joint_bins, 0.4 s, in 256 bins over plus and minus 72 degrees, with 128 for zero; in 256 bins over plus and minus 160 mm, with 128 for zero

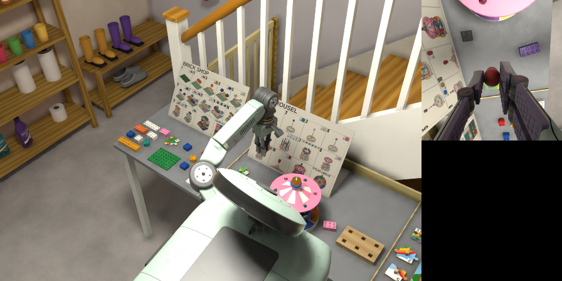R joints -78 115 74 84 66 107 92, 662 265 246, 0 1 -100, -97 26 0, 21. Torso joints 570. Base. Camera -452 -335 1448, 59 45 -67, 56 -82 -6

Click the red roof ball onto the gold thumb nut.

131 128 111 145 120 135 101 27 129 128 128 128
